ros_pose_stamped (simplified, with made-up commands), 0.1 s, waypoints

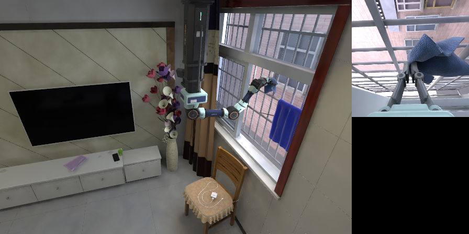R 1 -724 1247, 43 -90 -1, 0 1 -100, 4. Base. Camera -1379 539 1769, 84 -24 -48, -28 -96 0
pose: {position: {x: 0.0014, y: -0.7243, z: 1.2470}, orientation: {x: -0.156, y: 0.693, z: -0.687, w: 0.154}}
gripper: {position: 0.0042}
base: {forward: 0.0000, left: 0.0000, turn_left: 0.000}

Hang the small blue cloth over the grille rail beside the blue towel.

pose: {position: {x: 0.0302, y: -0.7871, z: 1.2487}, orientation: {x: -0.153, y: 0.692, z: -0.689, w: 0.152}}
gripper: {position: 0.0000}
base: {forward: -0.0002, left: 0.0004, turn_left: 0.000}
